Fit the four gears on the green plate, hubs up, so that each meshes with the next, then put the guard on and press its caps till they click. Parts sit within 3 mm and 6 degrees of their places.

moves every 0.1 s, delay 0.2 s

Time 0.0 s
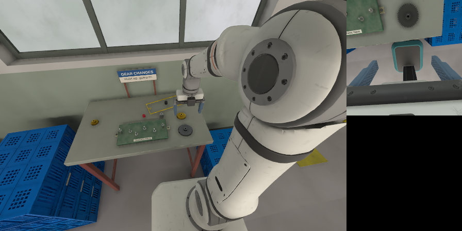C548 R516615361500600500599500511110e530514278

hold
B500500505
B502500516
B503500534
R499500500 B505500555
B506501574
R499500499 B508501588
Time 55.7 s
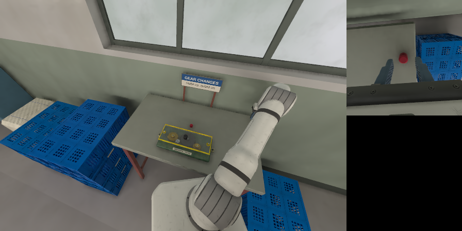C548 R649678402500600500595500468044e594578339

R499515499
R500508500500500500460
R499504500500500500460
R500502500500500500460
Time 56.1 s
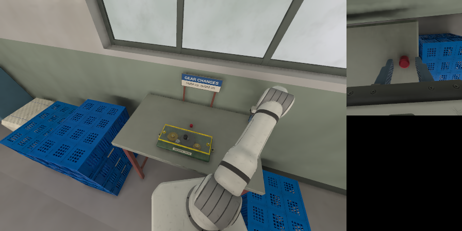C548 R648685402500600500595500468044e594581340

R500500500500500500465
hold
hold
R500500500
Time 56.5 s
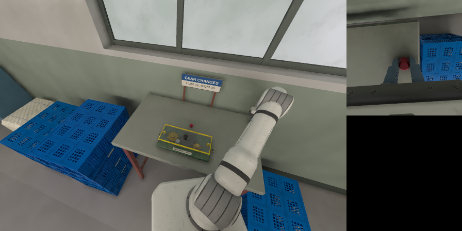C548 R648686402500600500595500468021e594582340

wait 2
R500495500
R500489500
R498478499
R495470497
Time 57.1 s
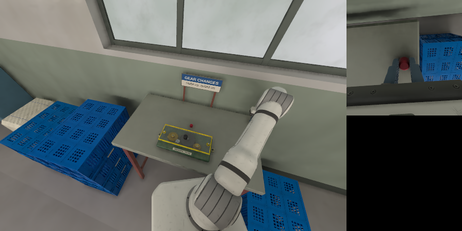C548 R648685402500600500595500468021e594582340

R486462493
R476460487
R465467480
R457477476
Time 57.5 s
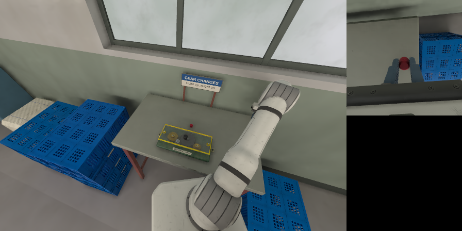C548 R644673400500600500595500468021e592573338

R452489473
R451495473
R450499472
R451499472
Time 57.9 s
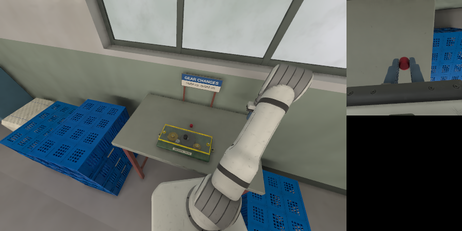C548 R627664391500600500595500468021e582554331

R450499472
R450500472
R450500473
R451500473
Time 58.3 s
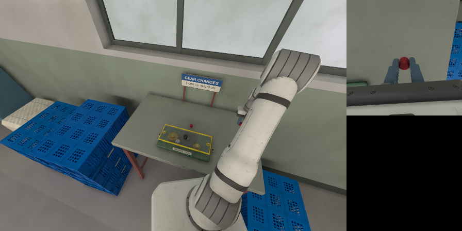C548 R607664380500600500595500468021e571541325

R451499472
R451500472
R451499473
R451500473
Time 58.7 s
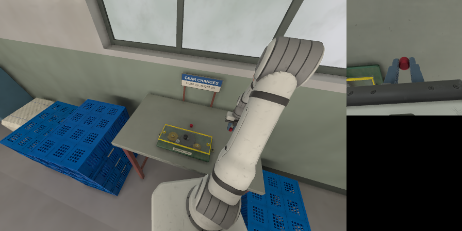C548 R587664369500600500595500468021e561533320

R451500472
R452502472
R455503475
R461506479
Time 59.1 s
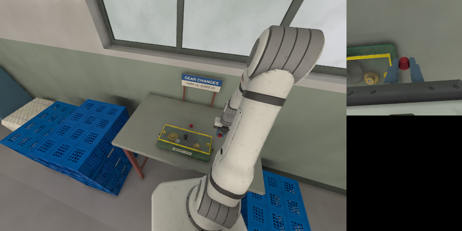C548 R568664358500600500595500468021e551526314

R473508485
R484509491
R493506496
hold
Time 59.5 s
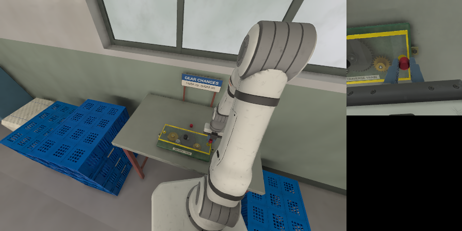C548 R554667351500600500595500468021e544524312

R500500500
hold
hold
R500501500
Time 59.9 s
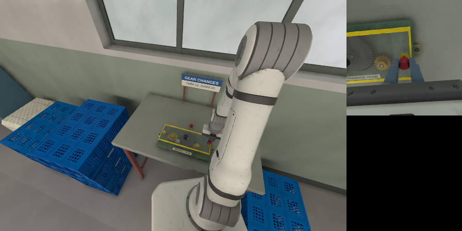C548 R553668350500600500595500468021e543525313

R501503500
R501504500
R501505500
R500505499
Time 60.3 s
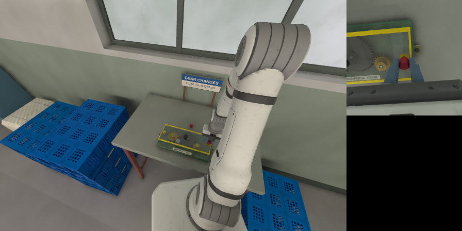C548 R553669350500600500595500468021e543525313

R500506499
R500505500
R500505500
R500505500
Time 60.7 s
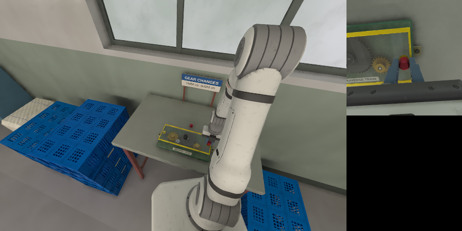C548 R553671350500600500595500468021e544526316

R500505500
R500505500
R500500500
hold
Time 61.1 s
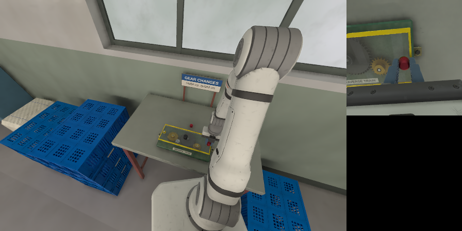C548 R553673350500600500595500468021e545527317

hold
hold
hold
hold
R500500500500500500510
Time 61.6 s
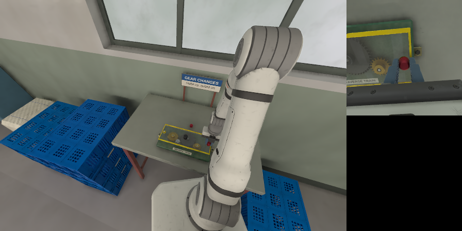C548 R553673350500600500595500468021e545527317

hold
hold
hold
R500499500
R500494500
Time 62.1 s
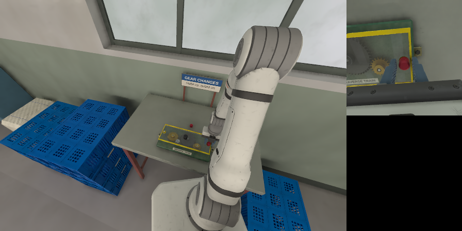C548 R553673350500600500595500468031e545527317

R500489500
R500488500
R500490500501500499469
R500494500
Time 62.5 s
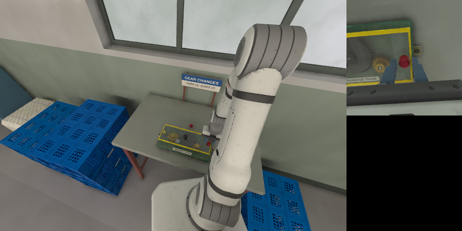C548 R553670350500600500595500468031e544526315

R500496500500500500500
hold
R500500500
R500504500
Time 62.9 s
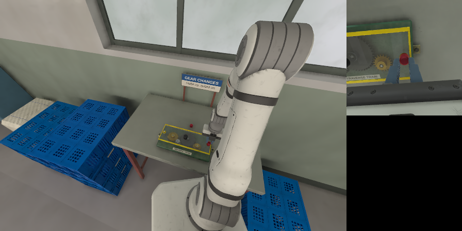C548 R553668350500600500595500468013e543524312

R500506500
R500509500
R500510500
R500513500
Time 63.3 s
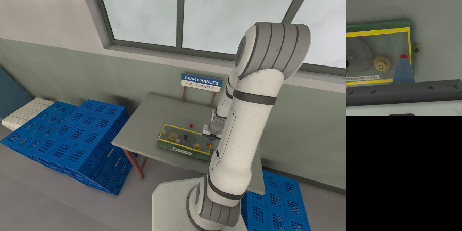C548 R553669350500600500595500468000e543525313

R500516500
R500516500
R500515500
R500511500
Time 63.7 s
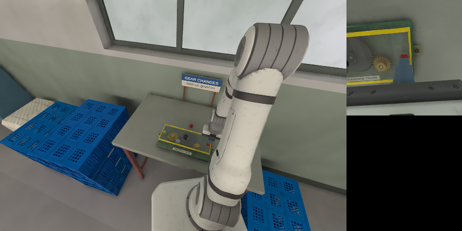C548 R553669351500600501595500468000e544525315

R500506500
R500500500
R500496500
R500495500
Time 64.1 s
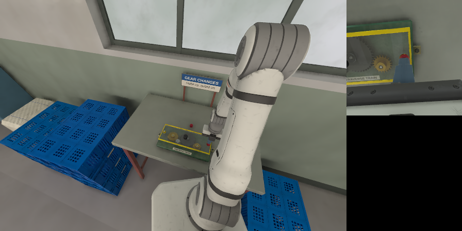C548 R553669350500600500595500468000e544525314

hold
hold
hold
hold
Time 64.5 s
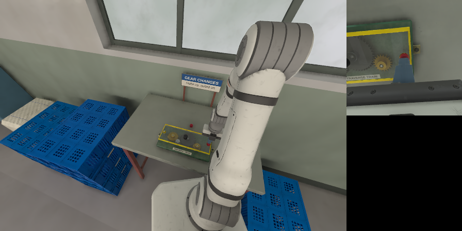C548 R553668350500600500595500468000e543524312

R500495499
R499491501500500500540
R496488510500500500540
R491489520500500500540
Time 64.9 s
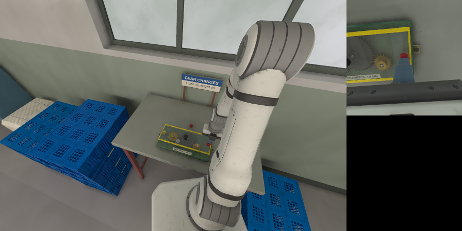C548 R553667350500600500595500468000e543524312

R485492533500500500539
R480495541
R478498546
R478500547
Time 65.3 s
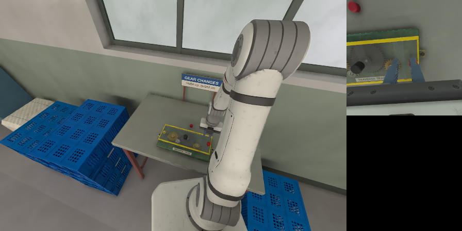C548 R548663359500600500595500468027e540523311

R478502547
R478505547
R478512545
R480519542
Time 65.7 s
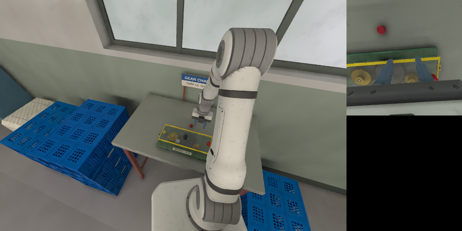C548 R540663378500600500595500468044e536528321

R485526531
R491529521
R496525510
R498517503
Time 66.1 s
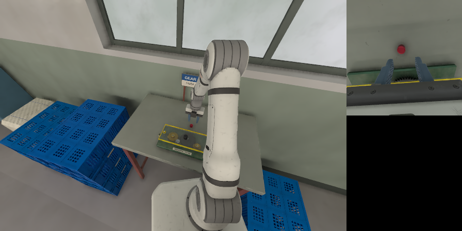C548 R533671393500600499595500468044e533538334

R499508500
R500503499
hold
hold
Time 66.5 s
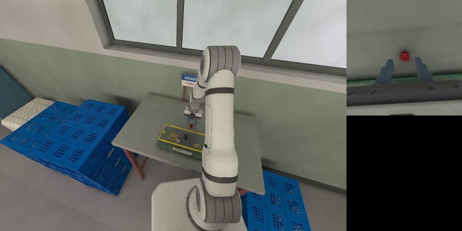C548 R532677395500600500595500468044e532543340

R501503500
R501507500
R501514500
R500518500
R500517499
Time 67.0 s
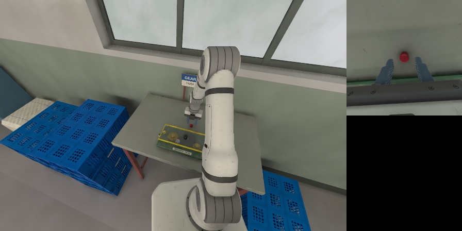C548 R532679395500600500595500468044e532544341

R500512500500500500460
R500506500500500500460
R500503500500500500460
R500501500500500500460
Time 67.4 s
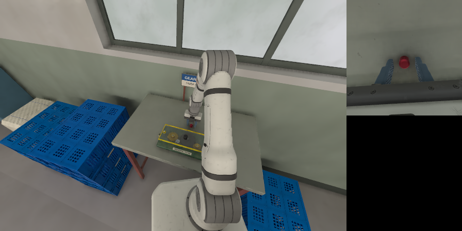C548 R532685395500600500595500468044e532548344

hold
hold
hold
hold
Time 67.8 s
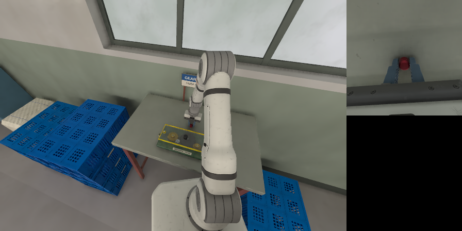C548 R532686395500600500595500468021e532548345

hold
R500495499
R500488499
R498478499
R495469498
R486462494
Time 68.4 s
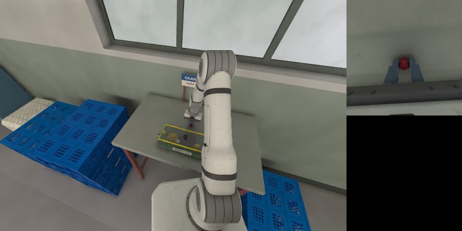C548 R532684394500600500595500468021e532547343

R475460488
R462467482
R454478479
R450489478
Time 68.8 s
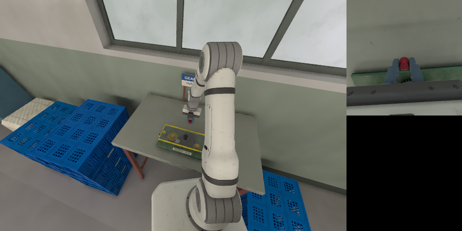C548 R527670392500600500595500468021e529538334

R448496477500500500500
R448500476
R448502477
R452504479
